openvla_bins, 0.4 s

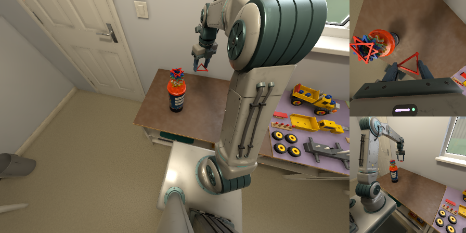R 140 -268 631, 0 49 87, 90 -38 21, 56. Base. Camera 1538, 0 -49 -87

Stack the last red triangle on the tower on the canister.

55 128 115 128 125 121 108 128 128 128
